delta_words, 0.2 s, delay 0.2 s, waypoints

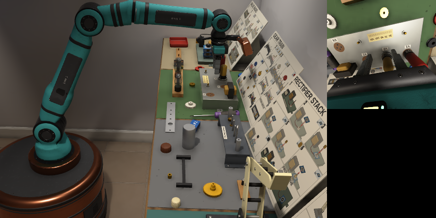R 250 677 1501, 0 100 0, 0 0 100, 54. Camera 1626, 1 51 86, 100 -1 0

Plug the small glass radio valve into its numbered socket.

R left 112 up 35 near 33 cw 10 open 3
